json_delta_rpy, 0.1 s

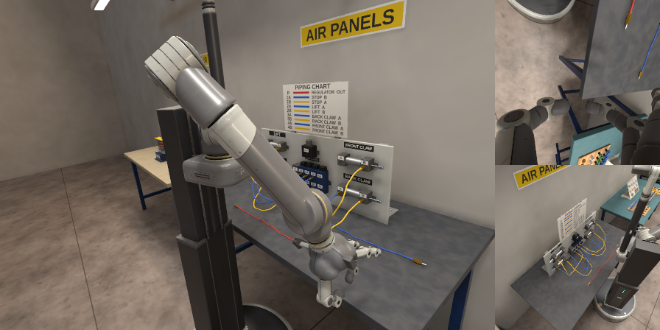R 530 -115 164, 21 34 -92, 21 90 38, 24, tips 0 -25 158, 30 125 157, 0 23 160, -30 125 156. Base. Camera 689 -680 701, -58 75 -31, 81 58 -10

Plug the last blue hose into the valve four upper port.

{"arm": {"position": {"x": 6.8, "y": 22.7, "z": -5.1}, "rotation": {"roll": -1.4, "pitch": 0.9, "yaw": -0.2}}}
